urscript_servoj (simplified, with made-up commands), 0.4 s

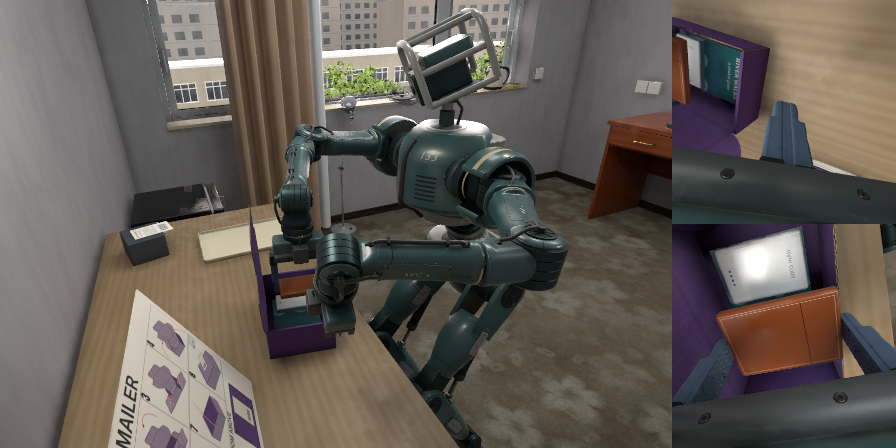R joints 103 -8 -105 63 108 -81 -10, 486 99 907, 2 0 -100, -98 22 -2, 99. L joints 94 58 -87 78 115 -92 9, 501 312 948, -8 -41 -91, 21 88 -42, 0. Torso joints 317. Base. Camera 719 863 1437, -35 -83 -43, -91 41 -4
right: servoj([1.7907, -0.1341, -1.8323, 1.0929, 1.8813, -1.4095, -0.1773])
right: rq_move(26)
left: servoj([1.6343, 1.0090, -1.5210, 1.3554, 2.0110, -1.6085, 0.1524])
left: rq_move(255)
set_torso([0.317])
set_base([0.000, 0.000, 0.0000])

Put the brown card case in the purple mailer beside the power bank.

right: servoj([1.7399, -0.2656, -1.8329, 0.8645, 1.8708, -1.4284, -0.2626])
right: rq_move(56)
left: servoj([1.6336, 1.0091, -1.5207, 1.3556, 2.0118, -1.6078, 0.1521])
set_base([0.000, 0.000, -0.0002])
